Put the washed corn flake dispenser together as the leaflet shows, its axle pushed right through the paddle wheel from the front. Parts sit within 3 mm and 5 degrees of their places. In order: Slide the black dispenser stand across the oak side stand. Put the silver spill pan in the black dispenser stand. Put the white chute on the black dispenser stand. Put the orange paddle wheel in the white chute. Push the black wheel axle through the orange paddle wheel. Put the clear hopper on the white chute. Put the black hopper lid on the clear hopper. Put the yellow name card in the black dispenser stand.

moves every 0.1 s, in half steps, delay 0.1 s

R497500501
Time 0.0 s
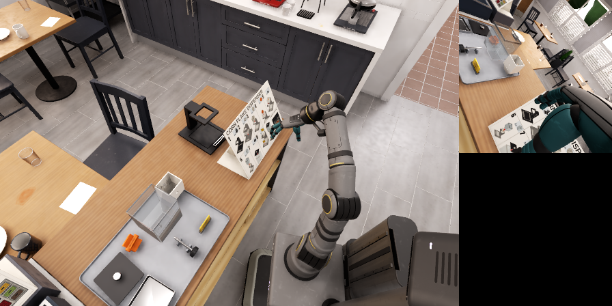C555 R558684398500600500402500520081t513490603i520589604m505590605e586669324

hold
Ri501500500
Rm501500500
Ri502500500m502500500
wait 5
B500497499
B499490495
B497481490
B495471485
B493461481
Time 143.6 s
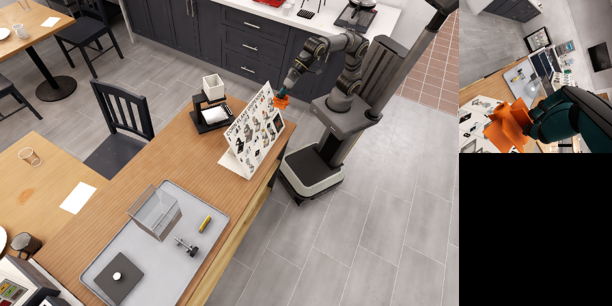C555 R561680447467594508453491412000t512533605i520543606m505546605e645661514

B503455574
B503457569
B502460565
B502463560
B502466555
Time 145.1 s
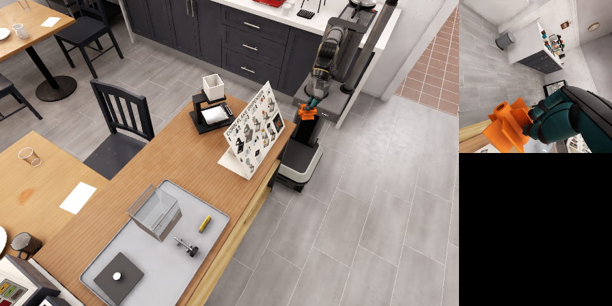C555 R585680433467594492498491400000t512533605i520543606m505546605e630661530

hold
hold
B500496500
B500486500
B500474500
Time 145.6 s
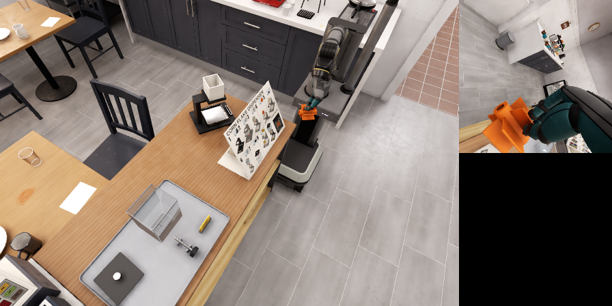C555 R584680434467594492498491400000t512533605i520543606m505546605e628661532

B501462500
B501452500
B501444500
B501439500
B501435500
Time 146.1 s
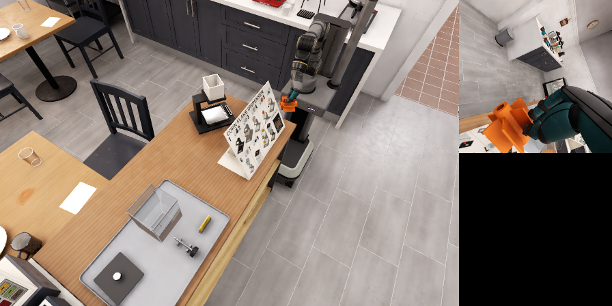C555 R561680448467594492498491400000t512533605i520543606m505546605e606661545

B501434500
B501436500
B501440501
B501446501
B501455500
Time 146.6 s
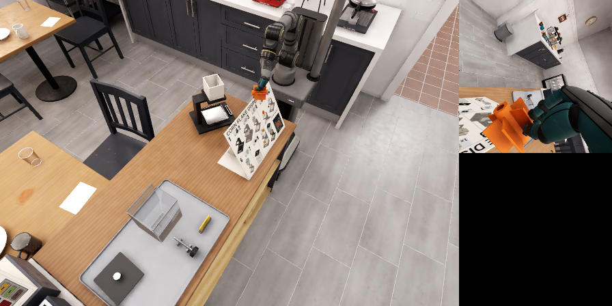C555 R532680465467594492498491400000t512533605i520543606m505546605e578661562

B501466500
B500478500
B500490500
hold
hold
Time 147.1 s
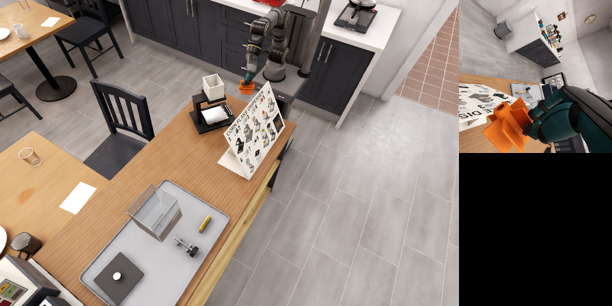C555 R524680470467594492498491400000t512533605i520543606m505546605e569661568

hold
hold
R479504517500496500500
R459510537503490499500
R434516560503484499500
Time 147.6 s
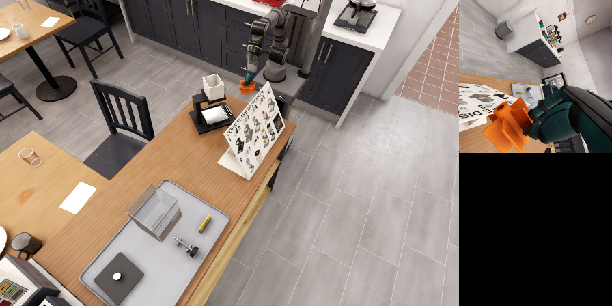C555 R521681472467594491500491400000t512533605i520543606m505546605e569661569

R420520574506480499500
R411522580506478499500
R406522584506478499500
R406524584504478501500
R406524584504476501500
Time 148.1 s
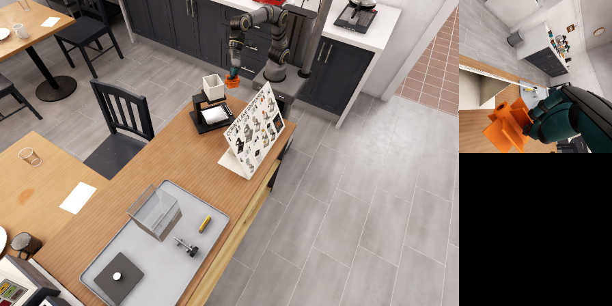C555 R503686489469594490516494401000t512533605i520543606m505546605e565660573

R409524584506476502500
R414522580506478502500
R426518569504482501500
R441514552504486501500
R465510532
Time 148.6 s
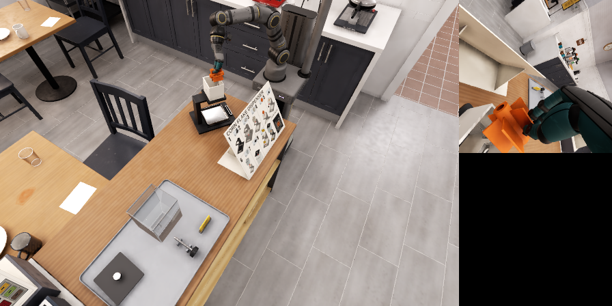C555 R487690505470595488531498405000t512533605i520543606m505546605e555664574

R483504515
hold
hold
hold
R498512496499500502500
R497524493498500503500
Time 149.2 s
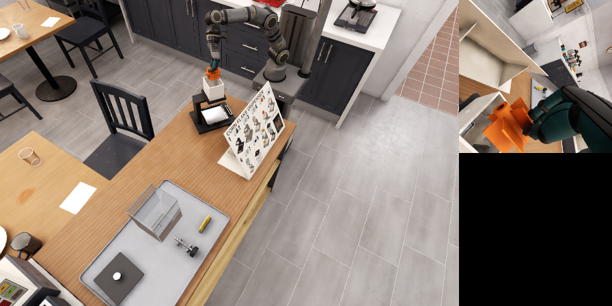C555 R485691507470595488532499405000t512533605i520543606m505546605e554664574

R500534493498500503500
R501534496499500504500
R501532498
R500528500
R498522499
